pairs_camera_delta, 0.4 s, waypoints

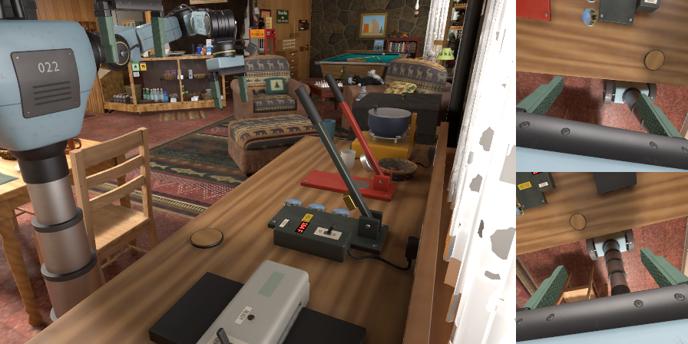R -225 -222 666, 2 93 38, -46 34 -82, 110. L -75 -205 1026, 14 95 28, -57 31 -77, 110. Camera 512, -2 -93 -38

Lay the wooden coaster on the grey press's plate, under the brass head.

R: position x=+0 y=+0 z=-1 | L: position x=-18 y=+105 z=+19 rotation rx=-6.6 ry=+11.9 rz=-4.2
